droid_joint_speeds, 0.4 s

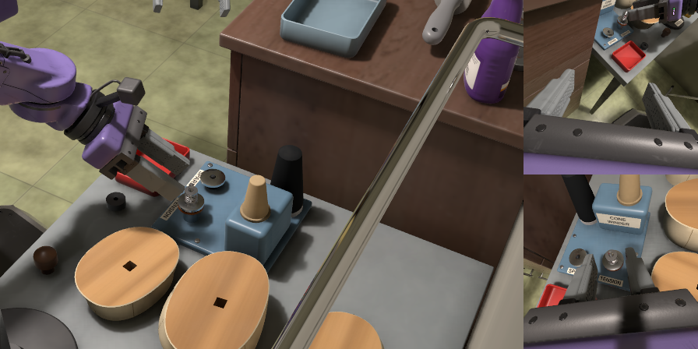R joints 122 10 50 109 32 39 92, 541 75 87, 64 43 -64, 56 -83 0, 40. L joints 128 138 66 143 86 81 -50, 351 321 158, 58 -59 -56, -64 -76 14, 94. Torso joints 605. Camera 1088 -497 838, -42 59 -68, 78 62 6

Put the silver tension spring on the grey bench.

[-0.14, -0.07, -0.01, -0.17, -0.05, -0.03, 0.01, 0.57, 0.00, 0.00, 0.00, 0.00, 0.00, 0.00, 0.00, 0.00, 0.000]
